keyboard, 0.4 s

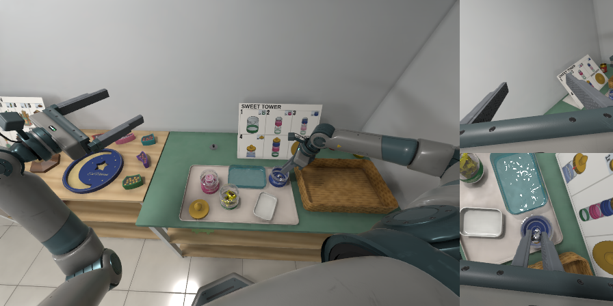R 255 674 485, -26 96 14, 49 0 87, 20. L -300 285 415, 54 7 84, 81 24 -54, 128. Camera 1581, 0 76 66, 100 0 0

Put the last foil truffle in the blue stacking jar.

R> a2 f5 w1 x5
